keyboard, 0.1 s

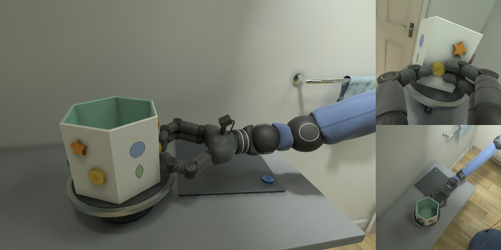R -56 256 422, -97 -1 -25, -24 -26 94, 21, tips 0 -23 158, 15 21 161, -15 20 160. Camera 408, 1 42 91, 100 -2 0

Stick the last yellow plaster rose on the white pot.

> z5 thumb 0 -1 0 index 0 1 0 middle 0 1 0
